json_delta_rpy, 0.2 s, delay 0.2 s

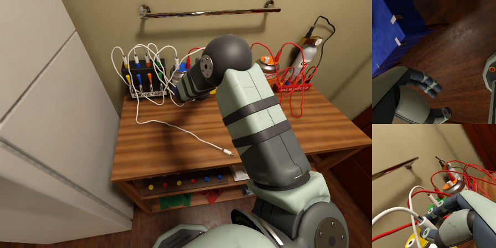R 620 -431 246, 94 -33 -6, -33 -94 0, 10, tips 10 26 104, 18 48 106, 5 50 105, -9 36 47. L 119 438 252, -32 -70 -63, 40 -71 58, 26, tips 13 -20 104, 20 -59 105, 5 -59 105, -8 -34 56. Base. Head -27 50. Camera 122 -35 583, 57 -30 -77, -46 -89 0

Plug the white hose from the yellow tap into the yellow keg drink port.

{"right": {"grip": 0.00, "index": {"index_x": 0.5, "index_y": 1.3, "index_z": 0.2}, "middle": {"middle_x": -0.8, "middle_y": -0.9, "middle_z": -1.4}}}
